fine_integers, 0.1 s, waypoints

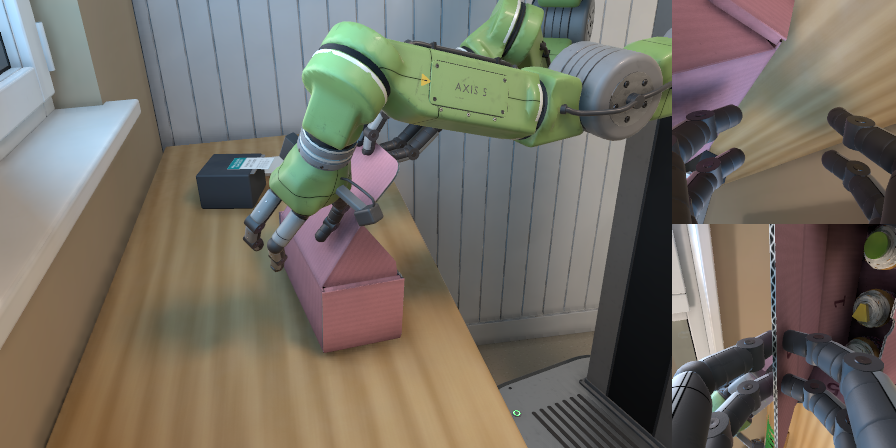R 551 2 1033, 86 -1 -51, -51 1 -86, 0, tips 19 -8 145, 18 5 146, -18 3 145, -18 -9 147. L 697 79 969, 18 -46 -87, 89 45 -5, 61, tips 18 39 146, 18 -38 146, -18 -39 146, -18 39 146. Base. Camera 871 718 1326, -31 -83 -46, -93 37 -6
55118,227,103332,-15815,16096,-9125,0,1866,-815,14547,1842,527,14604,-1842,330,14472,-1842,-926,14723,69710,7888,96888,14014,23058,-4300,6099,1846,3870,14623,1842,-3829,14635,-1842,-3856,14625,-1842,3850,14625,0,0,0

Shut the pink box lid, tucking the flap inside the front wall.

55047,215,103346,-15835,16048,-9137,0,1856,969,13602,1842,-2338,12791,-1842,-1471,13541,-1842,2340,12557,73029,78,92888,19039,19785,-1541,6148,1846,3883,14623,1842,-3873,14638,-1842,-3829,14635,-1842,3879,14628,-41,-9,1
